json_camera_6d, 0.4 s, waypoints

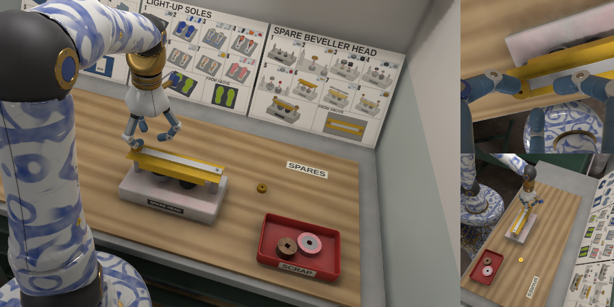R -187 -34 827, -13 72 68, 48 64 -60, 39, tips 0 -28 133, 24 14 132, -24 14 132. Base. Camera 721, 13 -73 -67
{"arm": {"position": [-0.187, -0.034, 0.827], "rotation": [0.868, -0.245, 0.432, 0.479, 0.645, -0.596], "gripper": 0.039, "thumb": [0.000, -0.028, 0.133], "index": [0.024, 0.014, 0.132], "middle": [-0.024, 0.014, 0.132]}, "base": [0.000, 0.000, 0.000]}

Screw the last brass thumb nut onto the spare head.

{"arm": {"position": [-0.109, -0.031, 0.833], "rotation": [0.400, -0.587, 0.703, 0.907, 0.364, -0.213], "gripper": 0.039, "thumb": [0.000, -0.028, 0.133], "index": [0.024, 0.014, 0.132], "middle": [-0.024, 0.014, 0.132]}, "base": [0.000, 0.000, 0.000]}
